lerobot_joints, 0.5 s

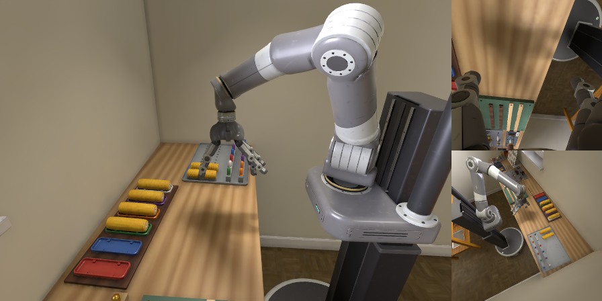R joints -60 38 -92 125 21 88 92, 436 -55 224, -4 16 -99, -99 -10 2, 152, tips 0 -91 176, 30 125 157, 0 88 178, -30 119 162. Torso joints 810. Base. Camera 413 691 660, 4 -90 -43, -100 -4 1
{"j1.pos": -59.6, "j2.pos": 38.4, "j3.pos": -92.2, "j4.pos": 124.9, "j5.pos": 21.4, "j6.pos": 87.5, "j7.pos": 92.1, "grip.pos": 100, "thumb_x.pos": 0.0, "thumb_y.pos": -91.1, "thumb_z.pos": 176.4, "index_x.pos": 30.3, "index_y.pos": 124.6, "index_z.pos": 156.8, "middle_x.pos": 0.0, "middle_y.pos": 88.5, "middle_z.pos": 178.1, "ring_x.pos": -30.3, "ring_y.pos": 118.8, "ring_z.pos": 162.1, "t1.pos": 809.7, "forward.pos": 0.0, "left.pos": 0.0, "turn_left.pos": 0.0}

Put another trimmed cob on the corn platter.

{"j1.pos": -45.1, "j2.pos": 39.9, "j3.pos": -85.5, "j4.pos": 118.4, "j5.pos": 21.1, "j6.pos": 87.1, "j7.pos": 89.1, "grip.pos": 100, "thumb_x.pos": 0.0, "thumb_y.pos": -90.5, "thumb_z.pos": 176.3, "index_x.pos": 30.3, "index_y.pos": 124.7, "index_z.pos": 156.7, "middle_x.pos": 0.0, "middle_y.pos": 88.8, "middle_z.pos": 178.0, "ring_x.pos": -30.3, "ring_y.pos": 124.3, "ring_z.pos": 156.5, "t1.pos": 809.7, "forward.pos": 0.0, "left.pos": 0.0, "turn_left.pos": 0.0}
